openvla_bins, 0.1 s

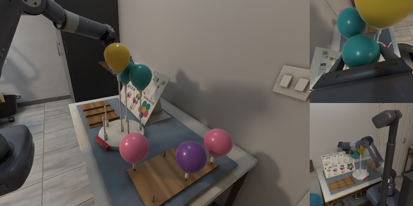R -141 -152 698, 46 87 -17, -73 26 -63, 98. Base. Camera 1340, 5 -89 -45

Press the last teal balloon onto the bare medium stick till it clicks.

128 129 128 128 128 128 213 128 128 128
